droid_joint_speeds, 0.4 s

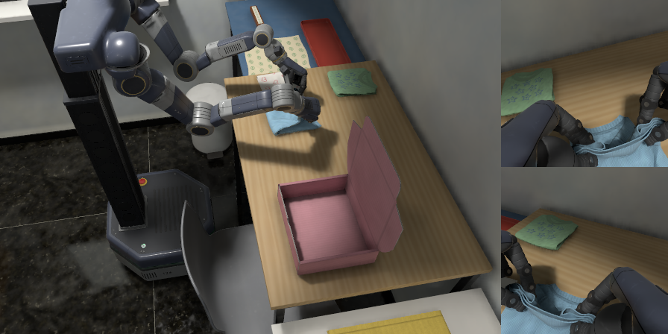R joints -8 40 26 79 15 -88 -4, 605 -163 937, -6 47 -88, 100 0 -7, 0, tips 16 36 126, 22 50 125, 8 48 126, -10 43 56, -22 42 51. L joints -35 44 22 71 -1 -72 23, 605 -71 936, -7 -47 -88, -100 0 7, 0, tips 16 -38 125, 24 -51 125, 9 -51 127, -10 -43 56, -22 -42 51. Torso joints 602. Base. Camera 257 -1222 1996, 10 62 -78, 99 -17 -1

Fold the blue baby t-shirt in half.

[0.13, 0.38, -0.09, -0.68, -0.23, -0.13, 0.16, 1.00, 0.000, 0.000, 0.000, 0.000, 0.000, 0.000, 0.000, 0.000, 0.000, 0.000, 0.000, 0.000, 0.000, 0.000, 0.000, 0.21, 0.40, 0.03, -0.71, 0.00, -0.17, 0.02, 1.00, 0.000, 0.000, 0.000, 0.000, 0.000, 0.000, 0.000, 0.000, 0.000, 0.000, 0.000, 0.000, 0.000, 0.000, 0.000, 0.000, 0.000, 0.000, 0.000]
